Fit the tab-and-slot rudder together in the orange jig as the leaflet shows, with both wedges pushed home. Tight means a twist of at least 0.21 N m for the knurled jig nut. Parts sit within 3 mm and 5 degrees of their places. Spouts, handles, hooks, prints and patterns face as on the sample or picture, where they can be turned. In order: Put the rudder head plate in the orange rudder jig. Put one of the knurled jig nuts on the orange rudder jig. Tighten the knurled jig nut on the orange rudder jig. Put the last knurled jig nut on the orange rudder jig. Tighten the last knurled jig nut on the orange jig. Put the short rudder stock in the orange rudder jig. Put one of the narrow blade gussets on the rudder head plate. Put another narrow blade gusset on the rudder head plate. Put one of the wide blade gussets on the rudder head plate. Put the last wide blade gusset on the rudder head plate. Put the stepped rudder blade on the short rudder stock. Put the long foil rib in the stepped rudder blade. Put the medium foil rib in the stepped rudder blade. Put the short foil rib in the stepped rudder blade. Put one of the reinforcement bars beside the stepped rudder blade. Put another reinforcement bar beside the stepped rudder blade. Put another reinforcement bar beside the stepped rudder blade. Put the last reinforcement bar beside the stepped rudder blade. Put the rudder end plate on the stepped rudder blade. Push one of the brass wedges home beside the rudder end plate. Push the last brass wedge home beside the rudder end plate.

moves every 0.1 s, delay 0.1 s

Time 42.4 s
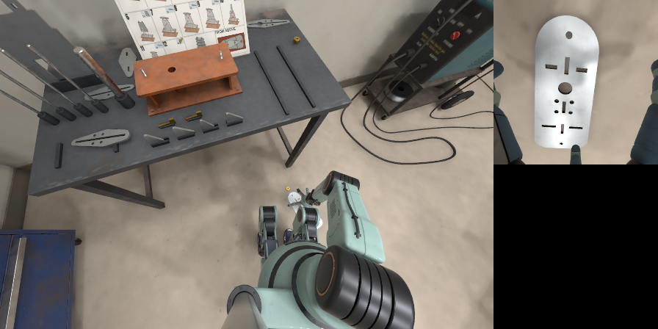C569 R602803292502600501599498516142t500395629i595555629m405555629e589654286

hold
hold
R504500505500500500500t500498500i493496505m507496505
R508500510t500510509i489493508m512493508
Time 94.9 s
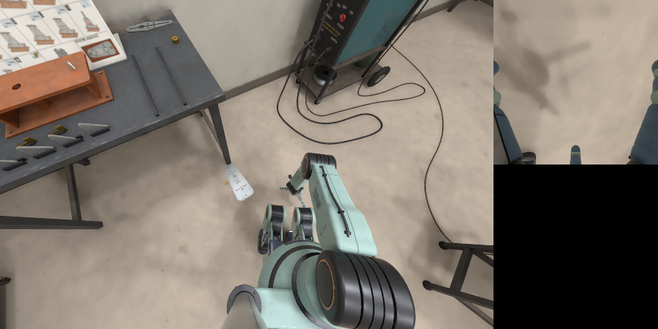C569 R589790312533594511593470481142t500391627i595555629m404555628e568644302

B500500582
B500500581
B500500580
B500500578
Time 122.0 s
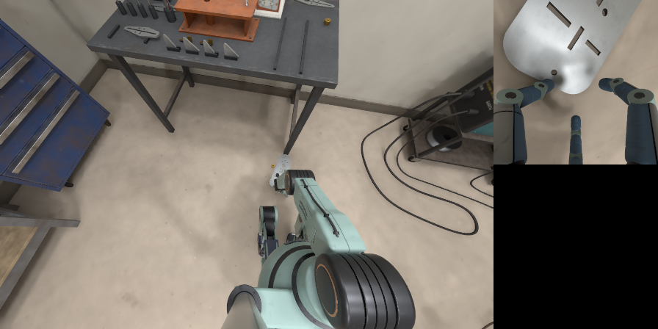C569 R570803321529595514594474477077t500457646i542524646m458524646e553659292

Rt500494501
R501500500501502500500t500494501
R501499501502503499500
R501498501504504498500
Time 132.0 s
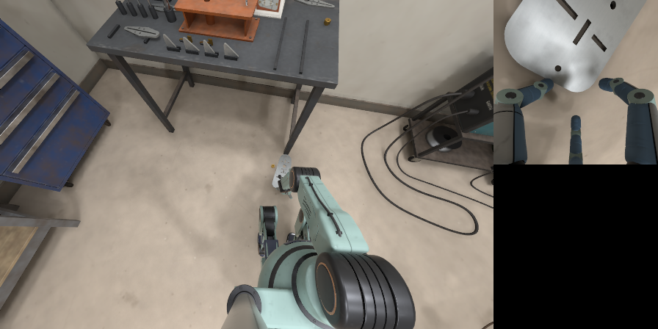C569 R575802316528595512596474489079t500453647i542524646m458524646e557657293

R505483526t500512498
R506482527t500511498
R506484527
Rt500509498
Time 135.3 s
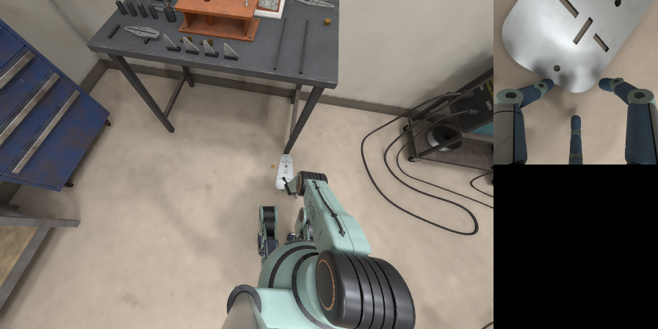C569 R584806316524596516597476500080t500453647i542524646m458524646e564660290

Rt500504500
hold
hold
hold
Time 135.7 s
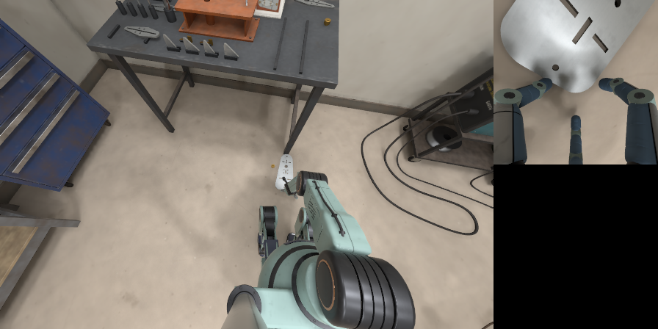C569 R584805316524596516597476500081t500451646i542524646m458524646e564660290

hold
hold
hold
Rt500508501
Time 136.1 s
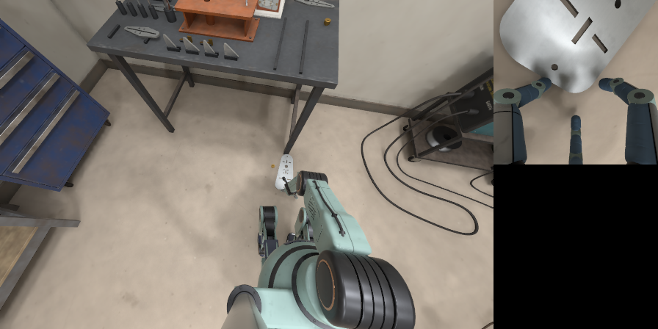C569 R583805316524596516597476500082t500450646i542524646m458524646e564660290

hold
Rt500509500
Rt500510500
hold
Rt500511500
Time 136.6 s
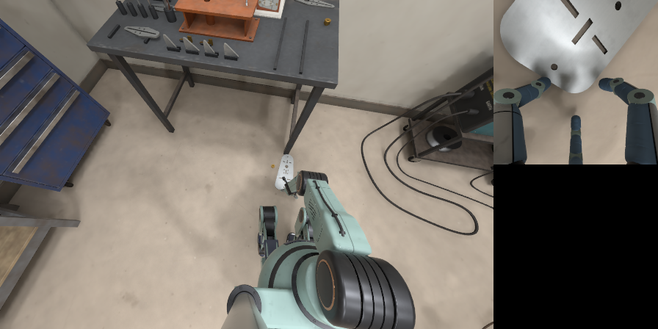C569 R583805316523596515597477500082t500449647i542524646m458524646e565660290

hold
Rt500512500
hold
Rt500513500
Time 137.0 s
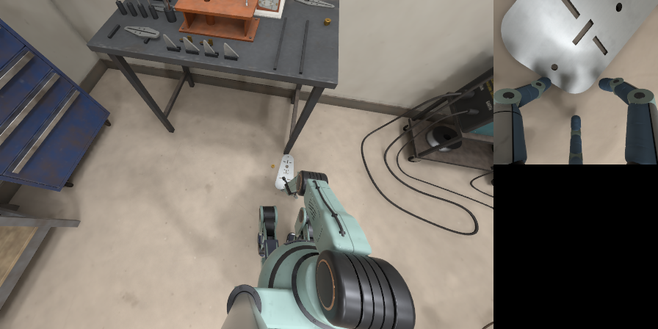C569 R583805316523596516597477500082t500449647i542524646m458524646e565660290

R506497516
R506497510
R506498503t500514499
R505498498
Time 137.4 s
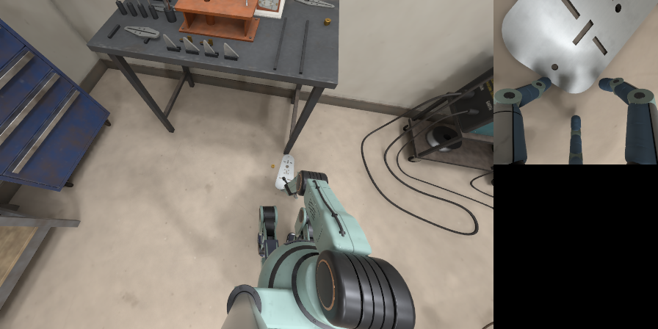C569 R583805316524596517597476499082t500449647i542524646m458524646e564659290

R504499497
hold
Rt500504499
Rt500501499
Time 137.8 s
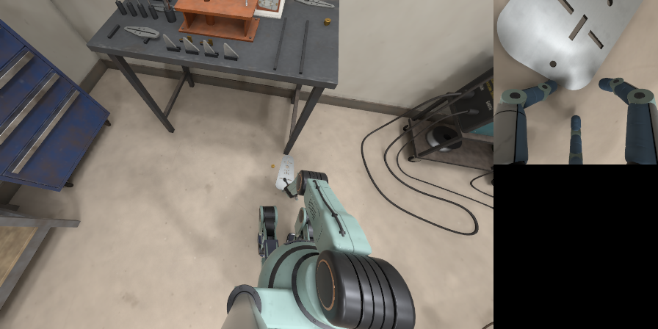C569 R585805314526595519596474494075t500460647i542524646m458524646e564659290

Rt500500499
Rt500498500
R500499502t500497500
Rt500496500
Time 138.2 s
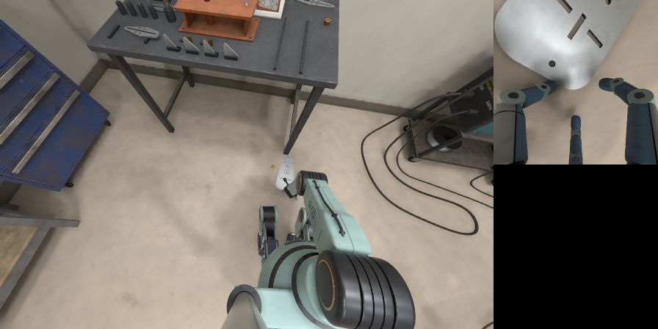C569 R585805314527594519596474492076t500459646i542524646m458524646e564660290

Rt500495500
Rt500496501i499499501m501499501
R500497500t500483501i509505501m491505501
R500494497t500467499i520511500m480511500
R501491496500501500500t500457494i529517499m471516499
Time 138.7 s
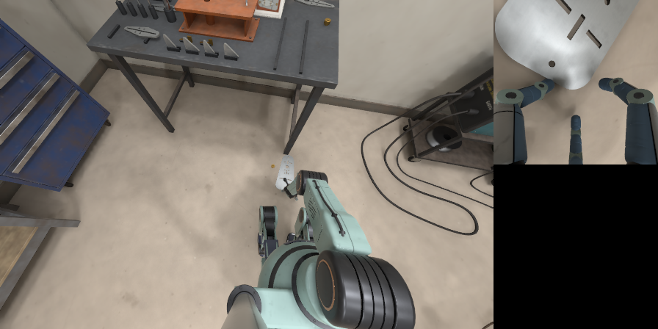C569 R585804314527594519596474492082t500452647i543525647m457525647e564659291

R503489497t500465492i531518493m469518493
R505491498500502500500t500483495m479512493
R508495498499503500500t500494499
R511498497499503500500
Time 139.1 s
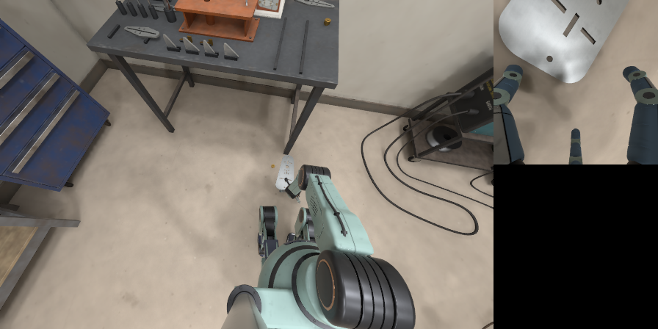C569 R586800313528594519596474490142t500408641i575544643m425543643e566654294

R512499497499502499500t500498500
R511499497499502499500t500499499
R510499497499503500500t500501500
R510499497499503500500t500502500
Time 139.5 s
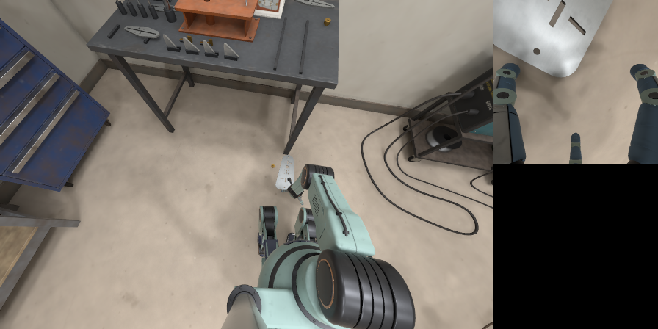C569 R591800312529594517595473487142t500406641i579546641m421546641e569654294

R511499498499502500500
R511499498499502500500
R511499497500503500500
R511499497500503500500
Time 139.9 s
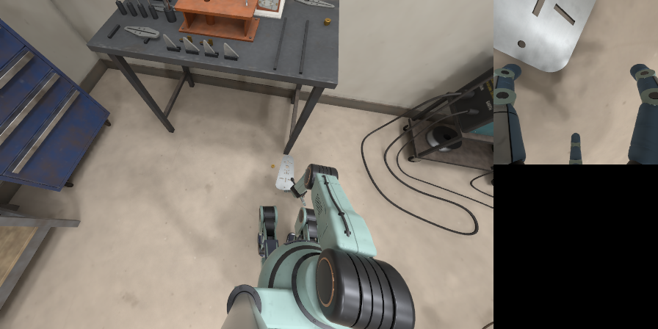C569 R595799311529595514595473484142t500408641i579546641m421546641e572653294

R510499497499502500500
R510499498499502499500
R511499497499503499500
R511499497499503500500
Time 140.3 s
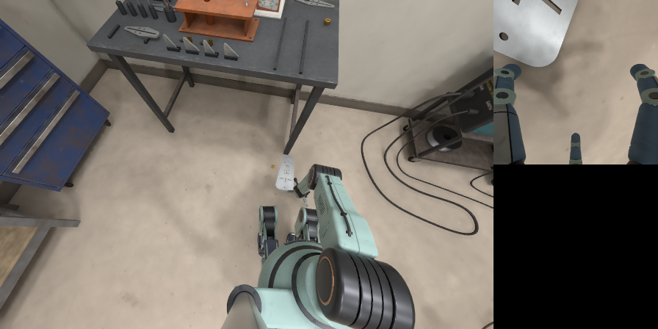C569 R600799310530595512594472481142t500408641i579546641m421546641e575653293

R510499498499503500500
R510499498
R509499498500502500500
R506499498
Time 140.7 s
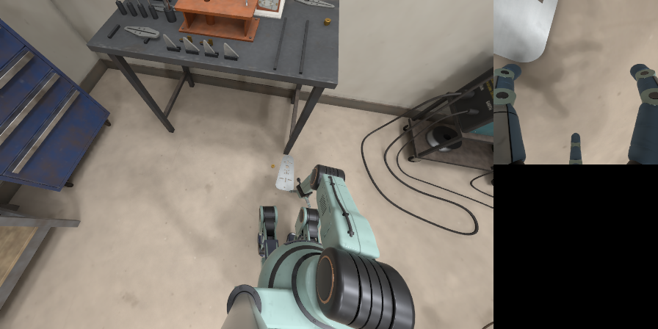C569 R605798308531595510593472477142t500408641i579546641m421546641e577653293

hold
hold
hold
B504499500
B516496500
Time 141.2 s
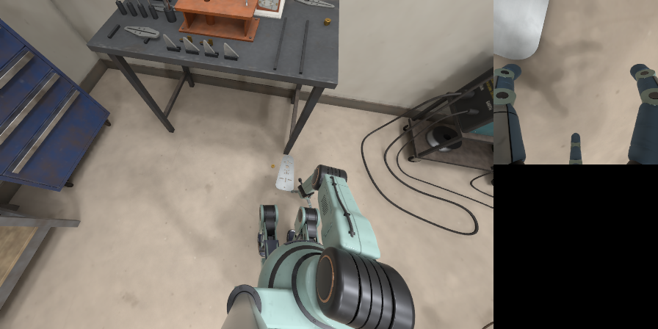C569 R606798308531595510593472476142t500408641i580546641m421546641e579652292

R500500500499500500500 B531492500
R500501501 B543488500
B551485500
B555485500
